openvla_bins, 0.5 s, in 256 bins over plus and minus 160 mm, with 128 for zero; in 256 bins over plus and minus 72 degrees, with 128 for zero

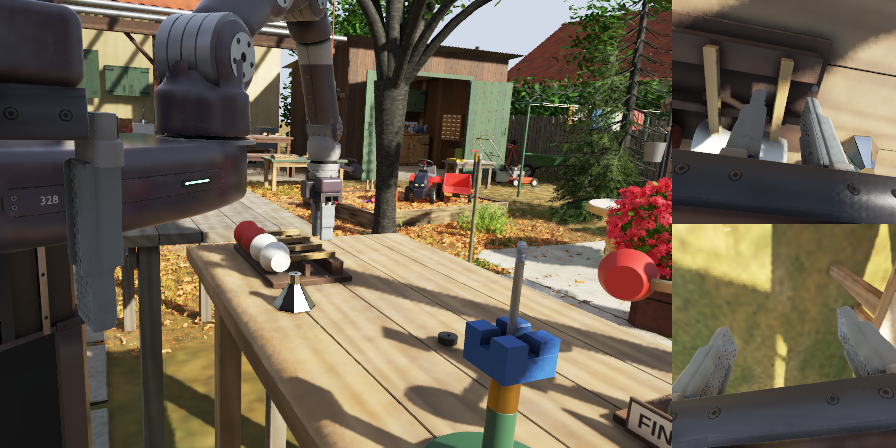R -152 39 205, -5 98 20, 77 -9 63, 94. L -30 18 1117, -2 98 21, 41 20 -89, 34. Base. Camera 349, 5 -98 -21

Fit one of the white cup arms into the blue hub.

128 128 128 128 128 128 255 118 151 129 128 126 128 91 128 128 128
